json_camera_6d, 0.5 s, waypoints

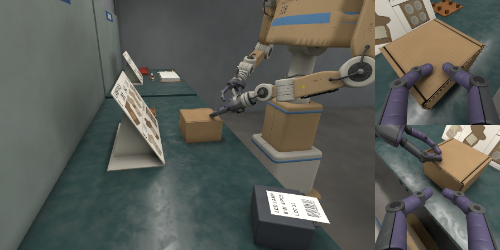R 197 -124 1038, -48 75 -45, -83 -23 50, 15, tips 0 -16 146, 0 15 147. L 116 -49 932, -74 31 60, 51 -33 79, 15, tips 0 16 147, 0 -15 147. Base. Camera 422, 2 -92 -39
{"right": {"position": [0.197, -0.124, 1.038], "rotation": [-0.275, -0.617, -0.737, -0.833, -0.230, 0.504], "gripper": 0.015, "thumb": [0.000, -0.016, 0.146], "index": [0.000, 0.015, 0.147]}, "left": {"position": [0.116, -0.049, 0.932], "rotation": [-0.440, -0.894, -0.087, 0.510, -0.329, 0.795], "gripper": 0.015, "thumb": [0.000, 0.016, 0.147], "index": [0.000, -0.015, 0.147]}, "base": [0.000, 0.000, 0.000]}

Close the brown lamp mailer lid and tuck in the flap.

{"right": {"position": [0.198, -0.128, 1.040], "rotation": [-0.286, -0.608, -0.741, -0.828, -0.232, 0.510], "gripper": 0.015, "thumb": [0.000, -0.016, 0.146], "index": [0.000, 0.015, 0.147]}, "left": {"position": [0.118, -0.050, 0.930], "rotation": [-0.441, -0.893, -0.085, 0.510, -0.328, 0.795], "gripper": 0.017, "thumb": [0.000, 0.018, 0.146], "index": [0.000, -0.018, 0.147]}, "base": [0.000, 0.000, 0.000]}
